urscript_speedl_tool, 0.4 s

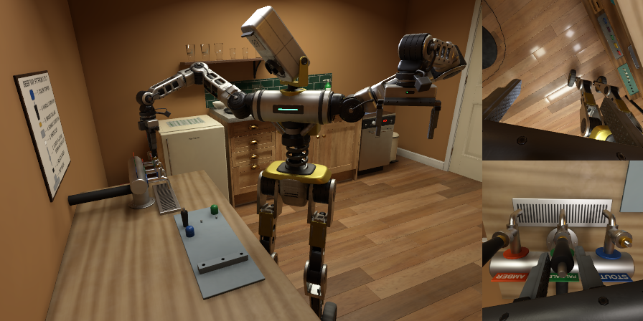R -414 372 1285, 0 100 0, 57 0 -82, 34. L 416 218 765, 0 100 0, -91 0 41, 110. Base. Camera 641, -2 34 94, 100 5 0

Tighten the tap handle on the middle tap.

speedl(in_tool([0.000, 0.000, 0.000, 0.01, -0.01, -2.25]), a=5) # right
rq_move(176) # right
speedl(in_tool([0.000, 0.000, 0.000, 0.00, 0.00, 0.00]), a=5) # left
rq_move(0) # left
set_base([0.000, 0.000, 0.000])
